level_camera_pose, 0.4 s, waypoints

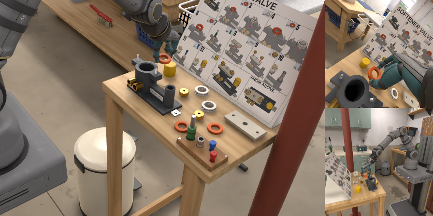R 45 537 921, -9 99 13, 78 -1 63, 22, tips 13 16 104, 13 64 105, 5 37 54. Base. Camera 644, 5 62 79, 100 -7 0
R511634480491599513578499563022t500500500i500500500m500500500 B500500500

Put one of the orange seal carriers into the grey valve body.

R500634476484597520578500563007t500510498i501490499m500500499
